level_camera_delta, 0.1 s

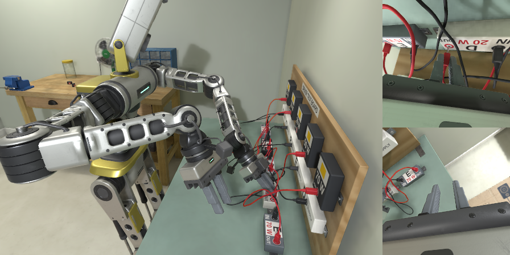R 59 391 403, 39 88 -27, -57 0 -82, 27. L 261 556 627, 57 68 -46, 63 0 78, 12. Base. Camera 1474, -1 44 90, 100 3 0

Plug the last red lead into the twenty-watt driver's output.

R500500500 L496500518500500500488 B500500500
